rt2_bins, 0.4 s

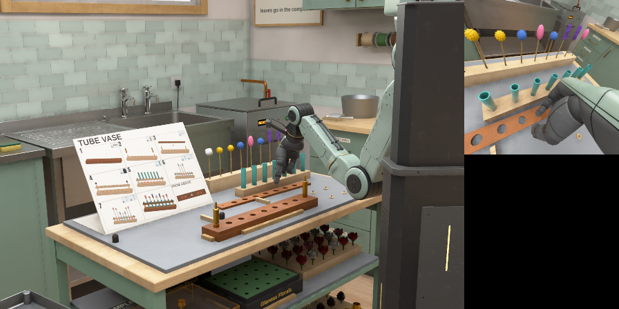R 549 329 71, -22 28 -93, 97 -8 -25, 16, tips 19 31 149, 20 80 150, 8 53 90, -13 49 80. Base. Camera -1382 484 592, 98 0 -22, 0 -100 -1

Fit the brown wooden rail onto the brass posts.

0 129 128 122 128 128 127 218 128 128 128 128 128 128 128 128 128 128 128 128 128 128 128
